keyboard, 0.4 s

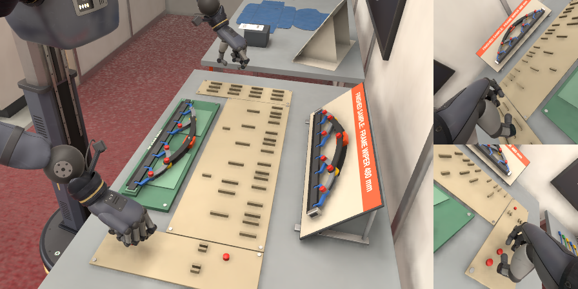R -172 637 544, 0 100 0, 98 0 -20, 11, tips 17 29 106, 18 65 108, 6 44 74, -10 41 66, -21 39 60. L 62 533 1201, 0 100 0, -86 0 51, 25, tips 16 -20 107, 16 -75 108, 7 -44 74, -10 -40 65, -21 -39 59. Camera 658, 1 58 81, 100 -2 0

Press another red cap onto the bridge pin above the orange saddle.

R> f19 x4 thumb 0 5 0 index 0 -4 0
